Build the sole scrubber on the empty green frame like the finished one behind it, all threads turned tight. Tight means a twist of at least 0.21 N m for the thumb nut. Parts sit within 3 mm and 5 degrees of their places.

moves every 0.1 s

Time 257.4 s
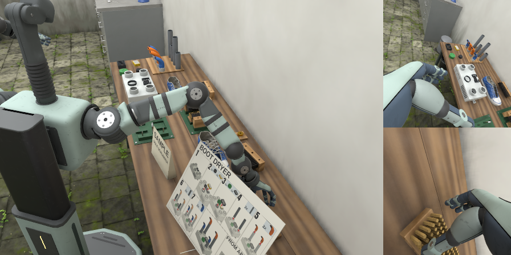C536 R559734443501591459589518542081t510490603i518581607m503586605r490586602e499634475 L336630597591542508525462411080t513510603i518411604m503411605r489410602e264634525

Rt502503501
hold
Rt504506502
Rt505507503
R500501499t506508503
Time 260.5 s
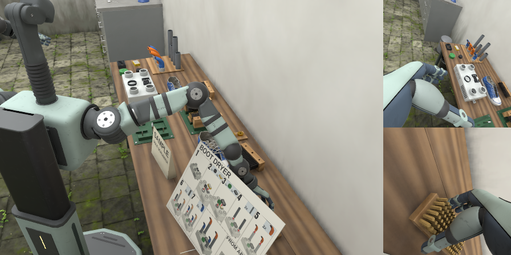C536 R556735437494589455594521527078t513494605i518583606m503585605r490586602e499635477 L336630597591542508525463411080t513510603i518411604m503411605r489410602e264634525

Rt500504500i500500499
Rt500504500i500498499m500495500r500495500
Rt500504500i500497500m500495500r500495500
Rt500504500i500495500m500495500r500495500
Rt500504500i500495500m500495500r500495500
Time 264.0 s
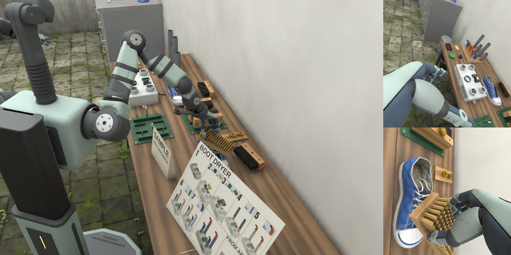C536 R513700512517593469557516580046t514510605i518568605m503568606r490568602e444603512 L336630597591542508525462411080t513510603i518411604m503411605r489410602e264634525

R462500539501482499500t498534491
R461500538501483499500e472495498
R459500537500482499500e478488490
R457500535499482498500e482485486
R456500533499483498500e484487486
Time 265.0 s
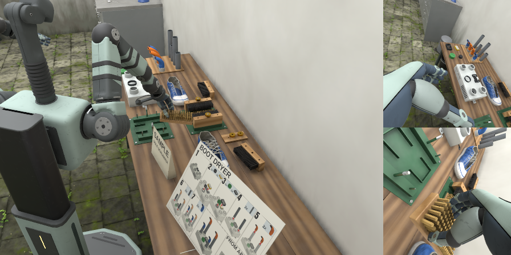C536 R468700552538591482503518598046t512509605i518568605m503568606r490568602e425595505 L336630597591542508525462411080t513510603i518411604m503411605r489410602e264634525

R454501530499491499500e501502503
R454504530499492498500e503506508
R454508530499494499500e504512515
R455512529499495499500e505517520
R460519526500496499500e506524526
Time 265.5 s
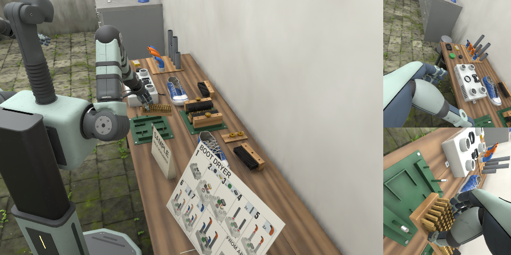C536 R443704570543589486491520597046t512509605i518568605m504568606r490569602e426599510 L336630597591542508525462411080t513510603i518411604m503411605r489410602e264634525

R468526521500497499500e507529528
R479528513500498500500e508529525
R491524505e508523518
R498513500e506514511
R500504498t502534491
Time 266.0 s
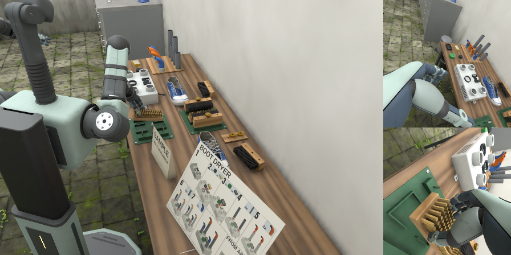C536 R433716577543589486488521597046t512509605i518568605m504568606r490568602e431611520 L336630597591542508525462411080t513510603i518411604m503411605r489410602e264634525

hold
hold
hold
hold
R502499499
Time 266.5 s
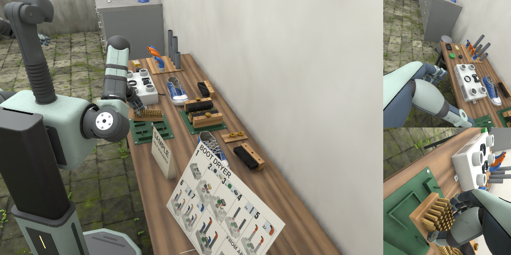C536 R433716577543589487488521597046t513509605i518568605m504568605r490568602e431611521 L336630597591542508525462411080t513510603i518411604m503411605r489410602e264634525

R503499499
hold
hold
hold
R501507498502498497500
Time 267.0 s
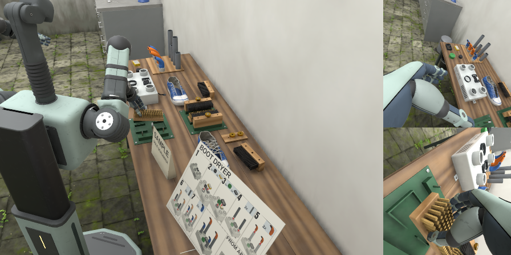C536 R434716577543589487488520597046t513509605i518568605m504568605r490568602e431611521 L336630597591542508525462411080t513510603i518411604m503411605r489410602e264634525

R501517496504497494500e495515510
R501522496506496492500e495522513
R501522496508495491500e494525514
R500519497506496493500e497521511
R500514497e500517508
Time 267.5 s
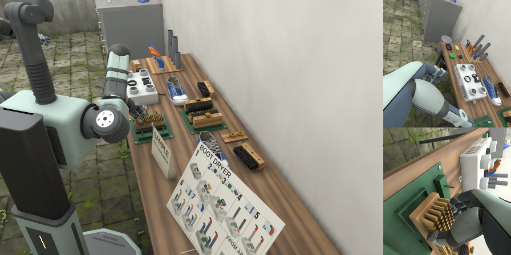C536 R434727576555583499483513598046t513509605i518568605m504568605r490568602e429621526 L336630597591542508525462411080t513510603i518411604m503411605r489410602e264634525

R501507498501499499500e501509504
Re501504502
hold
R500499499
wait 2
R500500499
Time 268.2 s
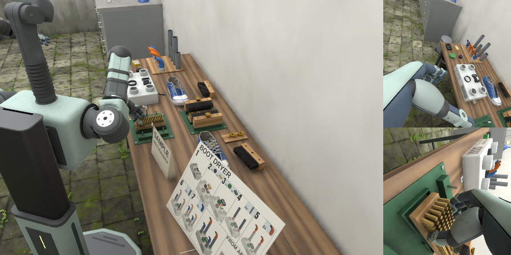C536 R435729576556583499482512598046t513509605i518568605m504568605r490568602e429623527 L336630597591542508525462411080t513510603i518411604m503411605r489410602e264634525

R500501499500500499500e502504502
R500502499e505507503
R501503499e507507503
R501504499e505507503
R501504499
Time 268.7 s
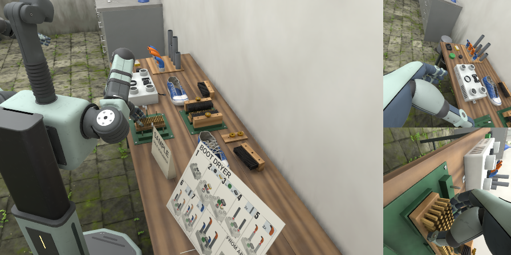C536 R435731576556583499483513598046t513509605i518568605m504568605r490568602e432626528 L336630597591542508525462411080t513510603i518411604m503411605r489410602e264634525

R500504498
R500505498
R500505499
R501504499
R501503499
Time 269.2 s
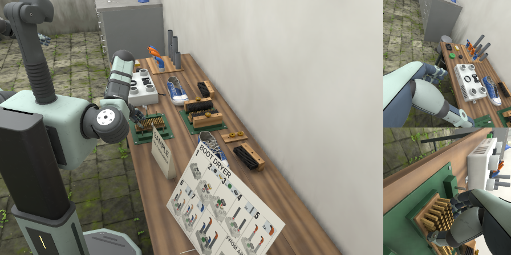C536 R435733576557582499483513598046t513509605i518568605m504568605r490568602e432628529 L336630597591542508525462411080t513510603i518411604m503411605r489410602e264634525

Rt502534491i499482497
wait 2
Rt502526495i500487498m500490498r500496499
R501500499t500509499i500495499m500496499r500499500
R501499499t500499500i500501500m500501500r500501500
hold
R500498498i500501500m500501500r500501500
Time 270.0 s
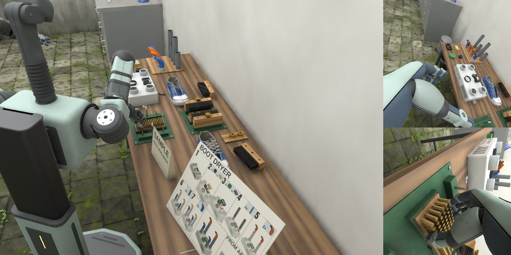C536 R435733576557582499483513598050t513506605i517569605m504569605r490569602e432628529 L336630597591542508525462411080t513510603i518411604m503411605r489410602e264634525

R500496498t500501500i500501500m500501500r500502500
R501485499t500498500i500503500m500503500r500503500
R502471499t500494500i500507500m500507500r500506500
R504458497t500492500i500510500m500509500r500509500
R509451494501501501500t500491500i500510500m500510500r500511500
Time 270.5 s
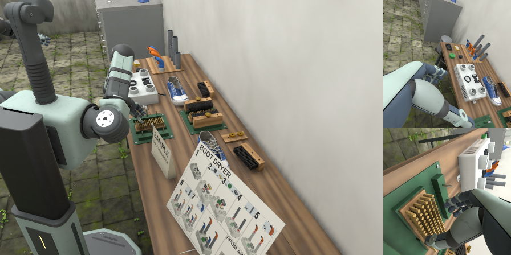C536 R435722576557582499482513598062t513502605i517576605m504576606r489575602e433619525 L336630597591542508525462411080t513510603i518411604m503411605r489410602e264634525

R524457489502505502500t500491500i500507501m500510500r500511500
R538469483503508503500i500506500
R548484479504511504500m500503500e538485481
R553494477505514505500
R553499476505516505500
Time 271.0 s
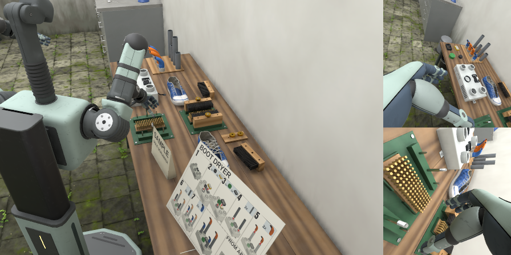C536 R455708567551586496498506600079t513493604i517583606m504585606r489586602e449606513 L336630597591542508525462411080t513510603i518411604m503411605r489410602e264634525

R553499476505517505500
R552499476505517505500
R552499476505518505500
R552499476504518505500e536503476
R553499476504517504500e535505474
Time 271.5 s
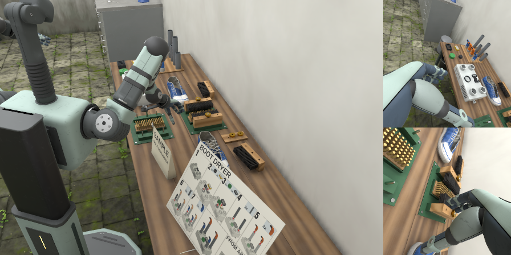C536 R482708554540591489530498595079t513493604i517583606m504585606r489586602e468606501 L336630597591541508525462411080t513510603i518411604m503411605r489410602e264634525

R554499476503517503500e531505473
R553499476503518503500
R552500476503518504500
R553499476502518503500
R553499476501518503500
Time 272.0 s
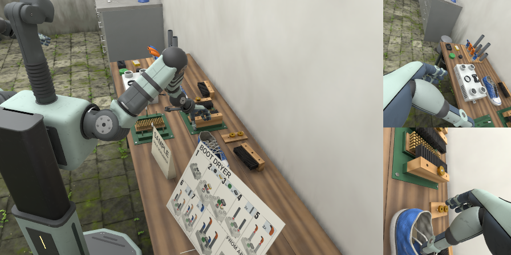C536 R507708542530594484557496582079t513493604i517583606m504585606r489586602e482609486 L336630597591542508525462411080t513510603i518411604m503411605r489410602e264634525

R553499476501518503500
R552499477501518502500
R552499477501518501500e513513490
R552500476500518501500
R552501476500517502500
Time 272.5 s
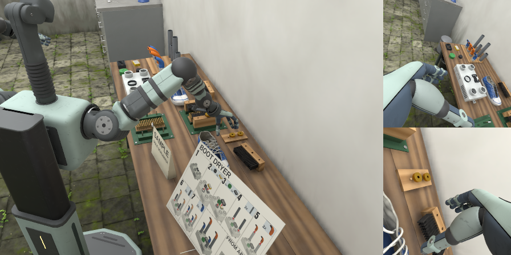C536 R538708527518596476583498556079t513493604i517583606m504585606r489586602e489615478 L336630597591542508525462411080t513510603i518411604m503411605r489410602e264634525

R548504477500514501500
R542509479500510500500
R530515483499506500500
R517518489
R506512495
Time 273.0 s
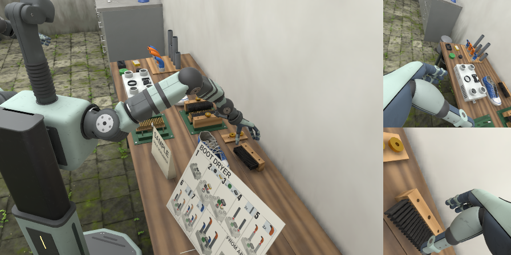C536 R557715517512596473591501541079t513493604i517583606m504585606r489586602e494623479 L336630597591542508525463411080t513510603i518411604m503411605r489410602e264634525

hold
hold
hold
hold
hold
R499499500
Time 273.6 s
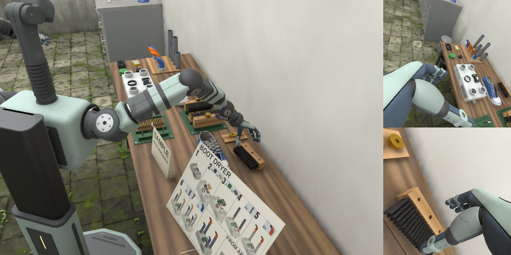C536 R557716517512596473591500541079t513493604i517583606m504585606r489586602e494624479 L336630597591542508525463411080t513510603i518411604m503411605r489410602e264634525

R498499500
hold
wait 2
Ri500504499
Rt500494498i501510496m500505498r500502499
Rt498485493i500518491m500513494r500509496
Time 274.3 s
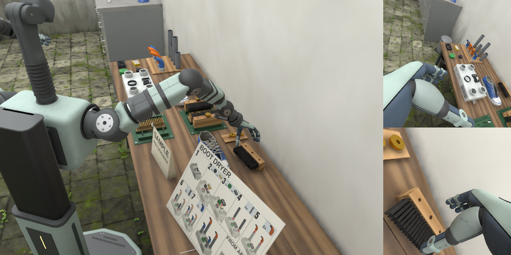C536 R557716517512596473591500541081t513492604i517586605m504586605r489586602e494624479 L336630597591542508525463411080t513510603i518411604m503411605r489410602e264634525

Rt499480488i500524486m500518491r500517491
Rt498482487i500518488m500517490r500519489
Rt501489490i500513490m500513491
Ri501507493m500509494r500510493
Rt501498498i501507493m500505496
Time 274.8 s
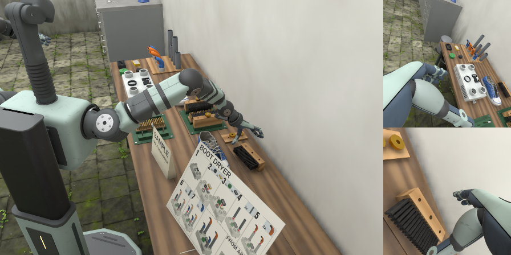C536 R557716517512596473591500541081t512470589i517607594m503609593r489608590e494624479 L336630597591542508525463411080t513510603i518411604m503411605r489410602e264634525

Ri501505494
Ri500504495
Ri500503496
Ri500502496
hold
Ri500501497
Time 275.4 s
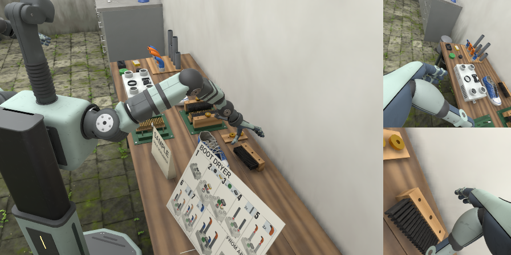C536 R557716517512596473591500541081t512469589i518611590m503611591r489611588e494624479 L336630597591542508525463411080t513510603i518411604m503411605r489410602e264634525

R500501499t500501501i500489507m500498502r500498502
R501510497t500505504i500486510m500495504r500494504
R503519495t500508507i500487510m500491507r500491507
R505523494t500510508i500496503m500489508r500489508
R505523494t500508506i500497502m500495504r500496504
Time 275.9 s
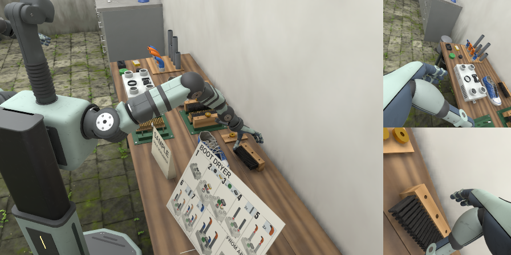C536 R558722516512596473591500541081t512476596i518599599m503603597r489603595e496628480 L336630597591542508525463411080t513510603i518411604m503411605r489410602e264634525

R503522493m500495503r500496503
R502520494t500501500i500495502m500498500r500498501
R501517494501500500500t500495496i500499500m500499501
R501513495t500498498m500499501
R501507497t500503501i500502499m500501500
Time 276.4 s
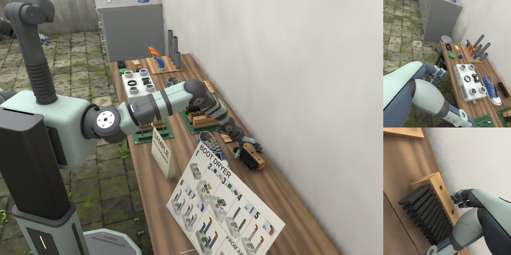C536 R560732513512596473591500541081t513478597i518595600m503599600r489599597e498635482 L336630597591542508525463411080t513510603i518411604m503411605r489410602e264634525

R500502498t500513505i500495502m500497500
Rt500499500i500501500m500499501
R499499499t500499500
Rt500501501i500499500m500500501r500497502
Rt500499499i500500501r500499501
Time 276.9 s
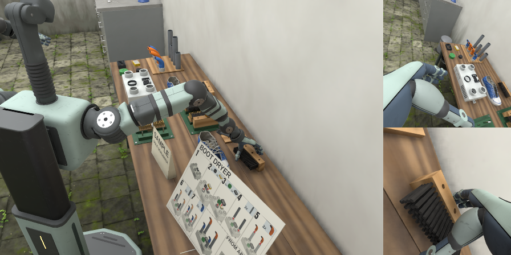C536 R560734513512596474591500541081t512482599i518596600m503598601r489598598e498636482 L336630597591542508525463411080t513510603i518411604m503411605r489410602e264634525

Rt500502501i500497502m500496502r500496503
Rt500502502i500497502m500495503r500495503
Rt500502502i500493504m500495503r500494503
Rt500502501m500495503r500494502
Rt500504502i500495502m500495502r500494501
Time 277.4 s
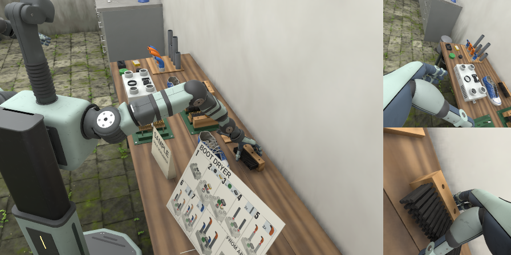C536 R560734513512596474591500541081t512484601i518591603m504592604r490592601e498636482 L336630597591542508525463411080t513510603i518411604m503411605r489410602e264634525

Rt500507503i500496502m500495501
Rt500505502m500495500r500495500
Rt500506502i500497501m500495500r500494500
Rm500495500r500494500
Ri500499500m500495500r500494500
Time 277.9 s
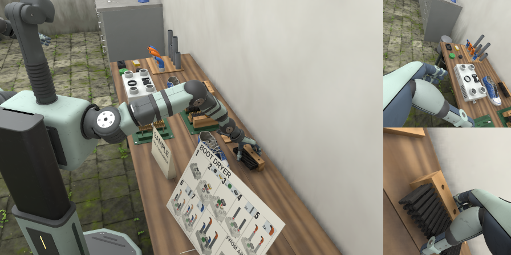C536 R560734513512596474591500541081t512491604i518586605m504585605r490583602e498636482 L336630597591542508525463411080t513510603i518411604m503411605r489410602e264634525

Rt500503501m500495500r500494500
Rt500506500i500501500m500495500r500494500
Rt500501500m500495500r500499500
Rt500499500m500495500
Rm500499500
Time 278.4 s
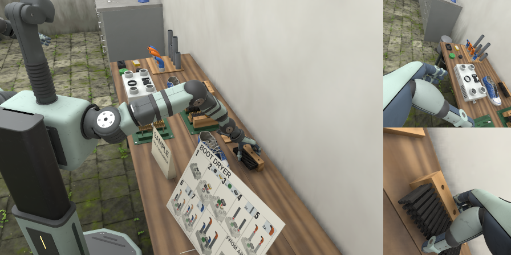C536 R560734513512596474591500541077t512493604i518586605m504577605r490578602e498636482 L336630597591542508525463411080t513510603i518411604m503411605r489410602e264634525

Rt501517502i500493502m500498500r500498500
Rt501532501i500486503m500495500r500496500
Rt502541498i499480503m500490499r500495500
R500498499t502534497m500489499r500495500
R500487499m500488499r500494501
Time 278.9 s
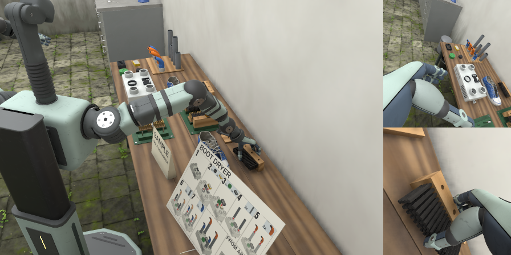C536 R560733513512596474591500541066t513501605i517581607m503577605r489577602e498635481 L336630597591542508525463411080t513510603i518411604m503411605r489410602e264634525

R500472499i500484502r500495501e498483490
R499456500500499499500t500533497e496474485
R496447501500498500500r500494500
R487446507501495501500
R477453514501492501500
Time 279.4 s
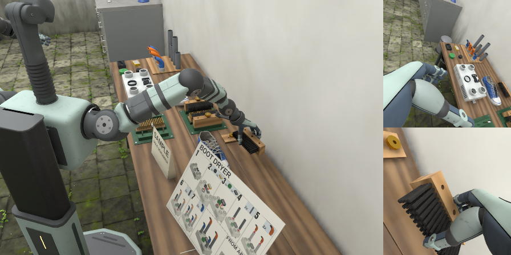C536 R556709515513596475589500546066t514501605i517580607m503577605r489576602e494621474 L336630596591542508525463411080t513510603i518411604m503411605r489410602e264634525

R465470521501490501500
R457485526501488502500
R453494529501485502500
R452498529502482502500e494492502
R452500528502482502500e495495502
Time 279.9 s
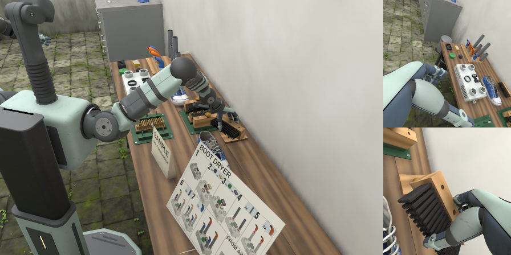C536 R533703531516597481573501569066t514500605i517580607m503577605r489576602e489611472 L336630597591542508525462411080t513510603i518411604m503411605r489410602e264634525

R452499529502481502500t498533497i500486502r501495500e494495507
R452499529501481501500e494495511
R452499529501481501500
R452499529501482501500
R452499529501481500500
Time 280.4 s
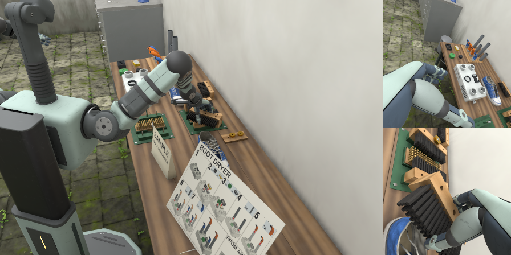C536 R508703548520597490544500590067t511500605i518581607m503576605r490576602e485608478 L336630597591542508525462411080t513510603i518411604m503411605r489410602e264634525

R452499529501481500500
R453500528501482500500t502534498m500490499
R451500529501481499500
R452499529501481499500
R453499529501481499500e486502523
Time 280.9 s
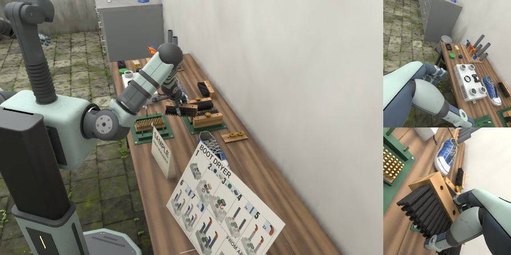C536 R482703565524597498510499599067t512499605i518581607m503576605r490576602e478606490 L336630597591542508525462411080t513510603i518411604m503411605r489410602e264634525

R453499529500482498500m500491499r500496500e484504525
R453499528500483498500e480503527
R452499528500484498500e476503527
R452499529500486498500
R453499529500489499500
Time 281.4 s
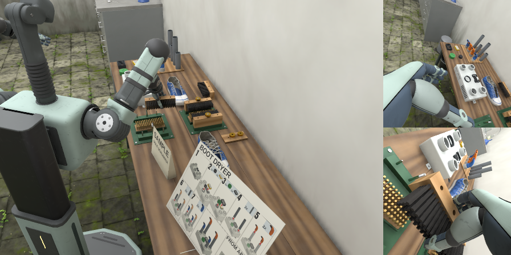C536 R457703582528596505481500598067t512499605i518581607m503576605r490576602e466608505 L336630597591542508525462411080t513510603i518411604m503411605r489410602e264634525

R455500528501492499500
R459504525501494499500t503535497i500486501
R470509518
R481512511500499500500
R492508504i500490501m500489499r500495500
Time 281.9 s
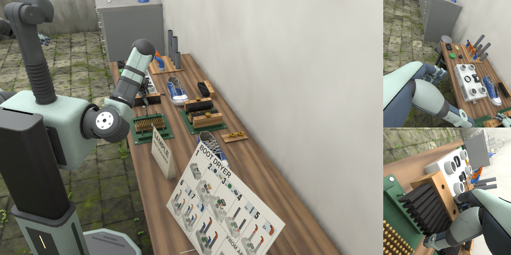C536 R440707593529596507474501597064t514501605i518578607m503577605r490577602e453613517 L335630597591541508525462411080t513510603i518411604m503411605r489410602e264634525

R498502500
hold
Rt500533497r500494500
hold
hold
hold
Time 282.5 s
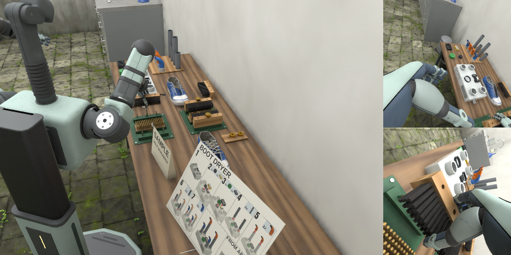C536 R440708593529596507474500596064t514501605i518579607m503577605r489576602e453614518 L336630597591542508525462411080t513510603i518411604m503411605r489410602e264634525

R502498498t499533497r500495500
hold
hold
hold
R501499499500499500500
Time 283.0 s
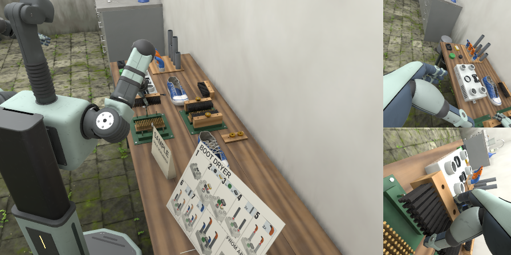C536 R440708593529596507474500596064t513501605i518579607m503577605r489577602e453614517 L336630597591542508525462411080t513510603i518411604m503411605r489410602e264634525

R500500499498498499500
R500501499496497498500
R500503499t498533497
R501504499
R501504498500500500500
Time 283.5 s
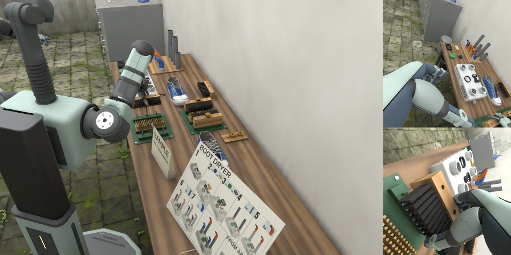C536 R440710593530595504471505596064t512501605i518579607m503577605r489577602e452614518 L336630597591542508525462411080t513510603i518411604m503411605r489410602e264634525

R501504498
R500504499m501488499r501493500
R500504499
R501505499
R501505499
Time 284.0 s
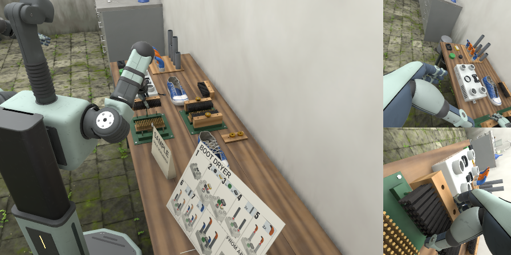C536 R440713593530595504471505596064t512501605i518579607m504577605r490577602e452616519 L336630597591542508525462411080t513510603i518411604m503411605r489410602e264634525

R501504498
R501504498
R500504498
R500504499
R501504499t501533497i499490501m500488499r500493500
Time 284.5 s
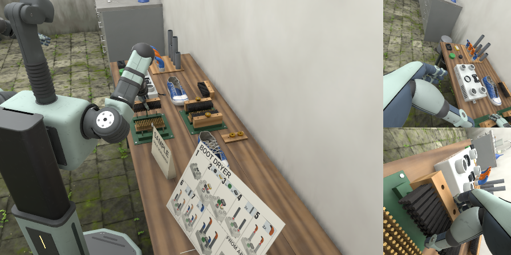C536 R440715593530595504471505596064t512501605i518579607m504577605r490577602e452618521 L336630597591542508525462411080t513510603i518411604m503411605r489410602e264634525

R501504499
R501505498
R500505499
hold
hold
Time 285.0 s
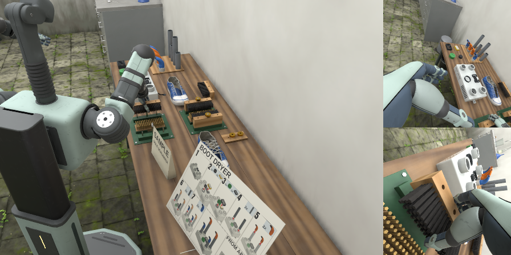C536 R440718593530595504471505596064t513501605i517579607m504577605r490577602e452620522 L336630597591542508525462411080t513510603i518411604m503411605r489410602e264634525

hold
hold
R501506498
R501513498
R500516499
R501516498
